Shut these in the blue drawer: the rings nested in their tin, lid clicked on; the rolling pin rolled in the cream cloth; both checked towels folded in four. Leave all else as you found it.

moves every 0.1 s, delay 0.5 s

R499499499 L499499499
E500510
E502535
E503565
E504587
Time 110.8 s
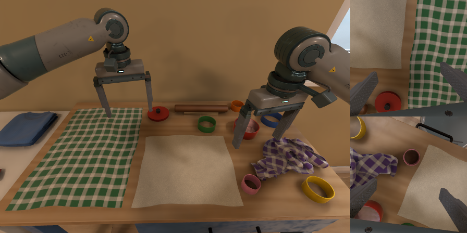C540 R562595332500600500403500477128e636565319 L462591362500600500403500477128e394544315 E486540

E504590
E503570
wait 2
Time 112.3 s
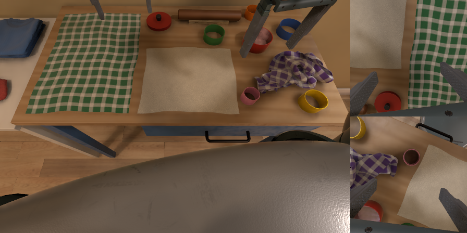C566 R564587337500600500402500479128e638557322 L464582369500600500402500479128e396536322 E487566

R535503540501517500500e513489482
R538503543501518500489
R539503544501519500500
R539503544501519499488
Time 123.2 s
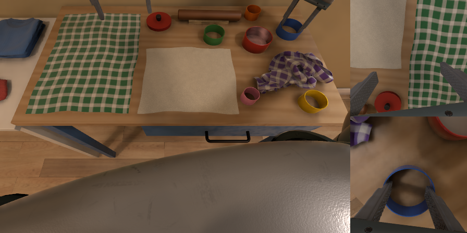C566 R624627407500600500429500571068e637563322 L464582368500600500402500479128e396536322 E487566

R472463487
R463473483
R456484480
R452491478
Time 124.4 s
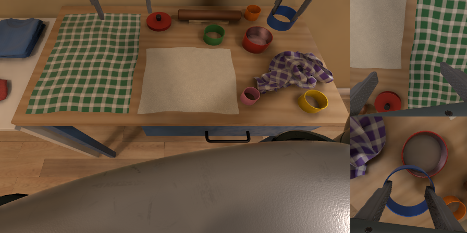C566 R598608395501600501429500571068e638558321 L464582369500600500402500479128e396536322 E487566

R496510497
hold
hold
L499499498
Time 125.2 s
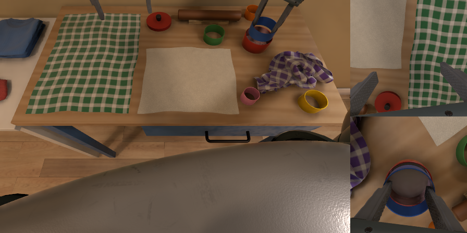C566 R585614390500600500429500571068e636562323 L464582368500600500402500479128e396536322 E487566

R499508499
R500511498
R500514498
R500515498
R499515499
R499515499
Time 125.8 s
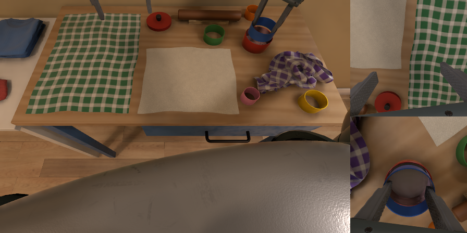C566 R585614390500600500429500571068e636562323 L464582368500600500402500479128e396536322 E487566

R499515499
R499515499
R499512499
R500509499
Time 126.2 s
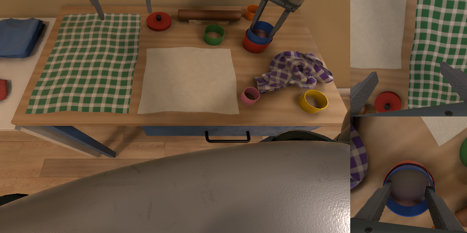C566 R585619390500600500429500571068e636563322 L464582368500600500402500479128e396536322 E487566

R500505499
hold
hold
R499500499500500500497
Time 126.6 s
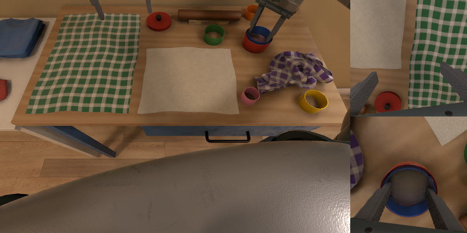C566 R585624390500600500429500571068e636565322 L464582368500600500402500479128e396536322 E487566

hold
hold
hold
R499498498500500500494
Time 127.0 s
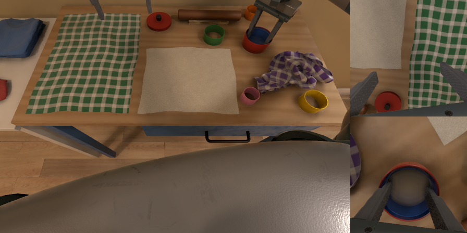C566 R585627390500600500429500571068e636566322 L464582368500600500402500479128e396536322 E487566

hold
R500498499500500500495
hold
hold
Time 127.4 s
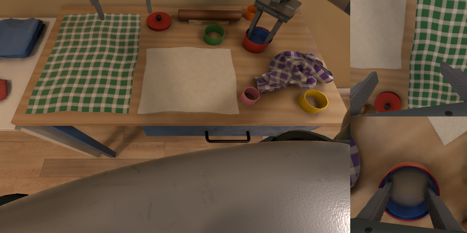C566 R585627390500600500429500571065e636566322 L464583368500600500402500479128e396536322 E487566

hold
R499495499
R499491499
R499483499
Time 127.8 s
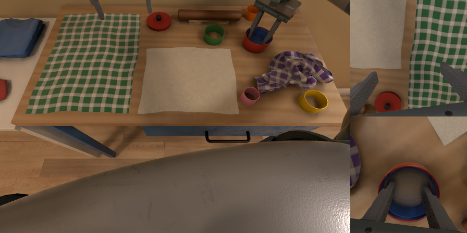C566 R585627390500600500429500571054e636566322 L464582368500600500402500479128e396536322 E487566

R499475498
R497466499
R494459500500500499497e494486509
R485458502e488486515
R475462503e482486521
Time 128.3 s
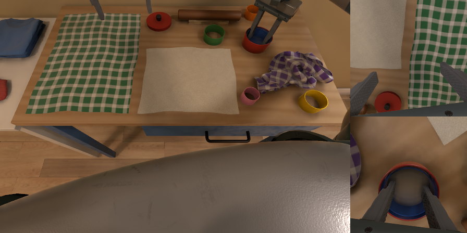C566 R585625390500600500429500571054e636565322 L464582368500600500402500479128e396536322 E487566

R465472505e476492525
R458482507500500500494e472494527
R454491508e470496527
R452496508e468496527
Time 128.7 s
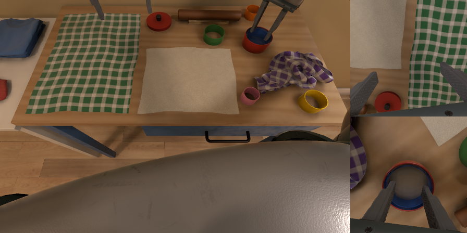C566 R584615390500600501429500571050e635561324 L464582368500600500402500479128e396536322 E487566

R451498508e468492526
R450499508e466490526
R451501509e466494524
R452505509500500500497
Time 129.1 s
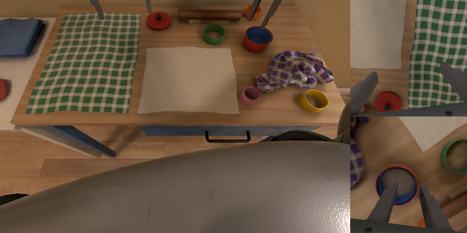C566 R575606392500600500429500571045e630559330 L464582368500600500402500479128e396536322 E487566

R457514507
R464525506
R475535504
R485540502
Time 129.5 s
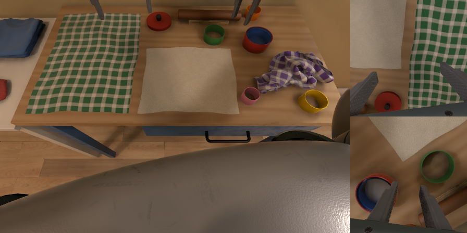C566 R558606395500600500429500571045e618556340 L464582368500600500402500479128e396536322 E487566

R492539500
R496534499
R498525499
R499517499
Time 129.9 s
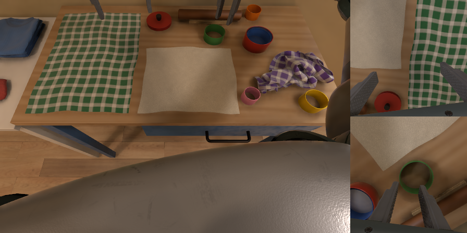C566 R546610398501600499429501571042e610557344 L465582368500600500402500479128e396535322 E487566

hold
R500504499501500500506
R500500499
hold
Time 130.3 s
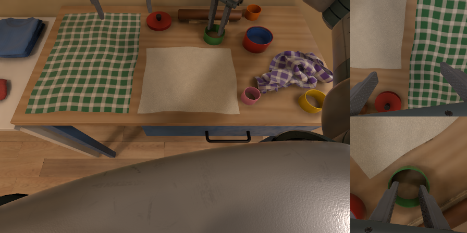C566 R542623399500600499429501571042e607563345 L465582368500600500402500479128e396535322 E487566

hold
R499498499500500500506
hold
R499498499500500500508
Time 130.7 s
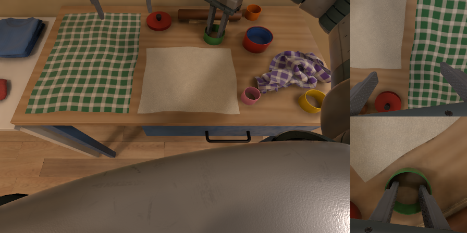C566 R542627399500600500429500571048e608565345 L465582368500600500402500479128e396535322 E487566

hold
hold
hold
R500499498
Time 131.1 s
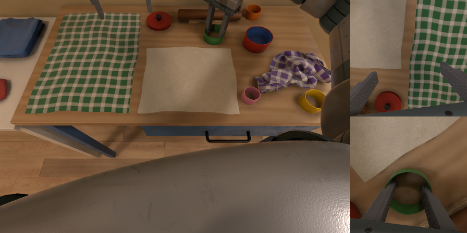C566 R542627399500600500429500571054e608565345 L465582368500600500402500479128e396535322 E487566

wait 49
R499494499
R499487499
R499474499
R500463499
R507455497
R515452495
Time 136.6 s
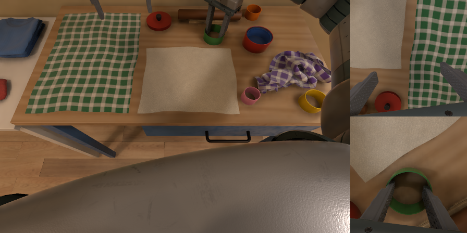C566 R542627399500600500429500571057e608565344 L465582368500600500402500479128e396535322 E487566

R529460492
R540470490
R549483489
R553491488
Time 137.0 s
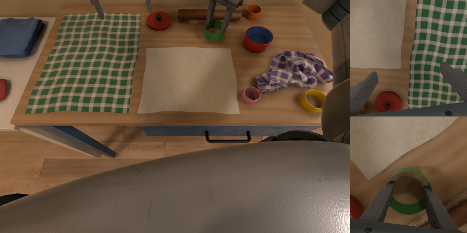C566 R542619399500600500429500571057e608561345 L465582368500600500402500479128e396535322 E487566

R555496488
R556498487
R556499487
R554501487
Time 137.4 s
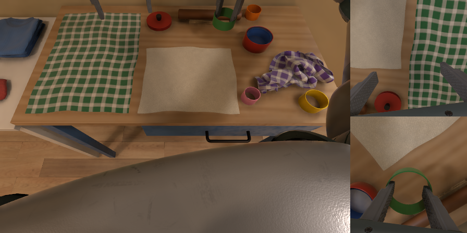C566 R552607397500600501429500571057e617556340 L465582368500600500402500479128e396535322 E487566

R545510489
R533520492
R519523495
R509520497
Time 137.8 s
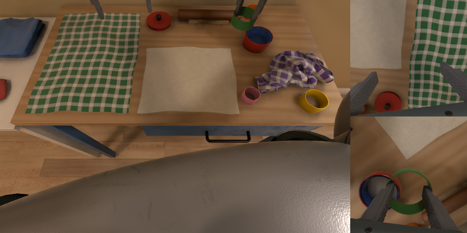C566 R570606393500600501429500571057e629555331 L464582368500600500402500479128e396535322 E487566

R503512498
hold
hold
hold
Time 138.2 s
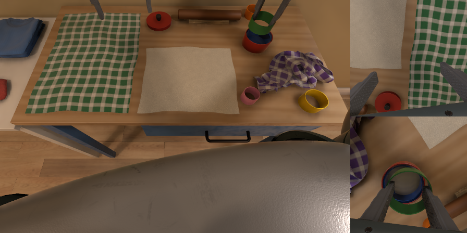C566 R584610390500600500429500571057e636557324 L464582368500600500402500479128e396535322 E487566

R499499499
hold
R499501499
R499503499
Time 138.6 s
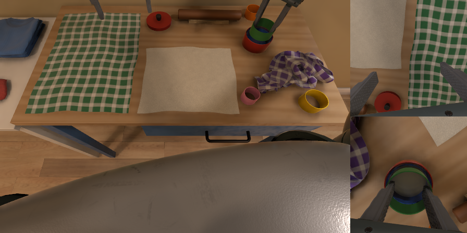C566 R585614390500600500429500571057e637558323 L464582368500600500402500479128e396535322 E487566

R499507499
R499511499
R499515499
R500516499
R500517498
R500517498
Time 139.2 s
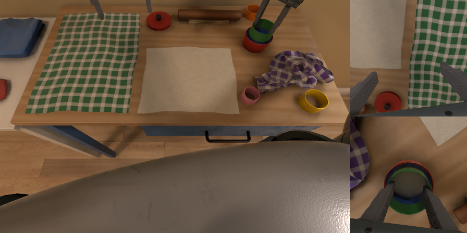C566 R585616390500600500429500571057e637558323 L464582368500600500402500479128e396535322 E487566

R499515499
R499512499
R499509499
hold
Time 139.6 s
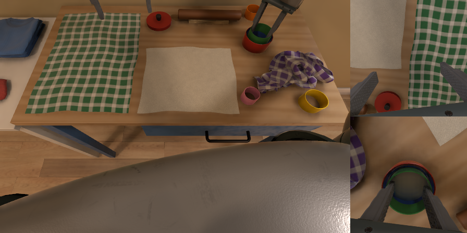C566 R585621390500600500429500571057e637560322 L464582368500600500402500479128e396535322 E487566

hold
hold
R500500499500500500497
hold
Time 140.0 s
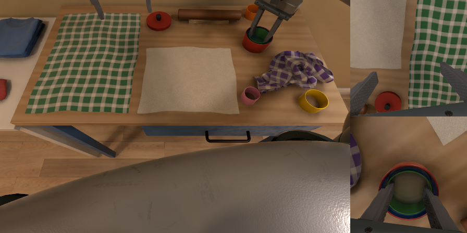C566 R585626390500600500429500571057e637562322 L464582368500600500402500479128e396535322 E487566

hold
hold
R499498498500500500494
hold
hold
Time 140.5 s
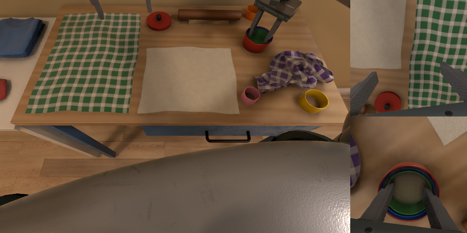C566 R585626390500600500429500571056e637562322 L464582368500600500402500479128e396536322 E487566

hold
R499498499500500500496
hold
hold
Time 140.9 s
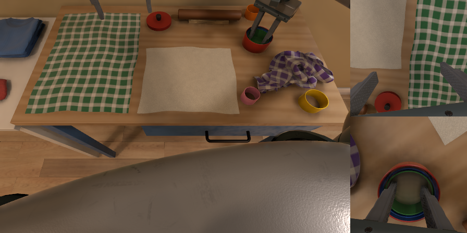C566 R585627390500600500429500571048e637562322 L464582368500600500402500479128e396535322 E487566

hold
R499497499
R500493499
R500487499
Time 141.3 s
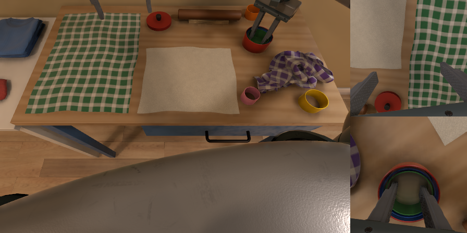C566 R585626390500600500429500571044e637562322 L464582368500600500402500479128e396535322 E487566

R500481499
R499473499
R499466498e499486503
R501459494
R504456488
R509459477
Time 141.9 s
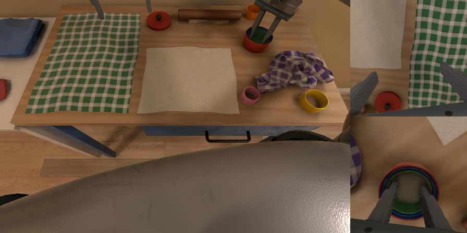C566 R585625390500600500429500571044e637562322 L464582368500600500402500479128e396535322 E487566

R514466467500500500496
R518478459
R520487455500500500497
R521494452
